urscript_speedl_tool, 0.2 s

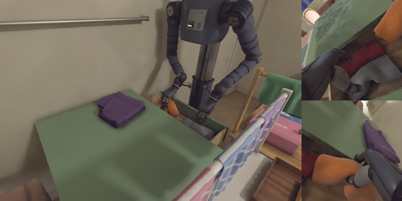R 146 625 955, -6 100 -4, -81 -7 -59, 23, tips 15 29 125, 21 66 126, 4 67 125, -13 61 122, -27 63 109. L 355 639 832, -1 100 7, 76 -3 64, 76, tips 15 -1 125, 21 -92 126, 4 -92 125, -13 -92 122, -28 -94 107. Base. Camera 1441, 1 53 85, 100 -3 0

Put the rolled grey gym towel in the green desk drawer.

speedl(in_tool([0.000, 0.000, 0.000, 0.00, 0.00, 0.00]), a=5) # right
rq_move(204) # right
set_thumb([0.000, 0.000, 0.000]) # right
set_index([0.000, 0.000, 0.000]) # right
set_middle([0.000, 0.000, 0.000]) # right
set_ring([0.000, 0.000, 0.000]) # right
set_little([0.000, 0.000, 0.000]) # right
speedl(in_tool([0.000, 0.000, 0.000, 0.00, 0.00, 0.00]), a=5) # left
rq_move(54) # left
set_thumb([0.000, 0.000, 0.000]) # left
set_index([0.000, 0.000, 0.000]) # left
set_middle([0.000, 0.000, 0.000]) # left
set_ring([0.000, 0.000, 0.000]) # left
set_little([0.000, 0.000, 0.000]) # left
set_base([0.000, 0.000, 0.00])
